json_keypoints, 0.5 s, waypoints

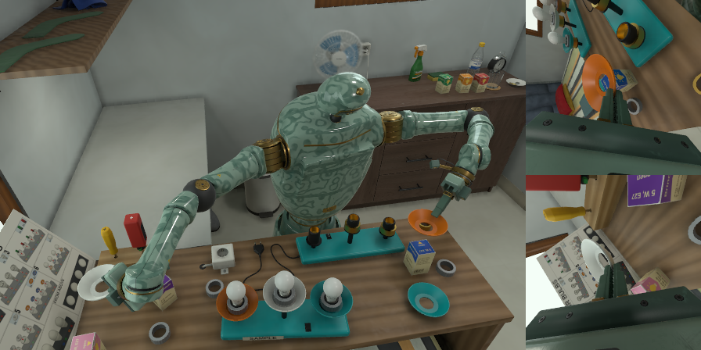R 397 -767 172, -58 -45 -68, 54 42 -73, 4. L 479 180 164, 25 -70 -67, -24 63 -74, 4. Base. Camera 1046 -583 949, -75 26 -61, 36 93 -3
{"right": {"points": [465.9, -712.6, 253.2, 390.4, -772.1, 180.3, 403.1, -762.3, 163.0]}, "left": {"points": [449.0, 263.2, 245.1, 476.4, 187.1, 155.7, 482.1, 172.3, 173.2]}, "base": [0.0, 0.0, 0.000]}

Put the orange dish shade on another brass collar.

{"right": {"points": [464.6, -715.3, 251.9, 389.1, -774.5, 178.8, 401.9, -764.6, 161.5]}, "left": {"points": [447.7, 260.1, 246.8, 475.4, 184.3, 157.2, 481.1, 169.4, 174.7]}, "base": [-30.6, -84.1, 0.078]}
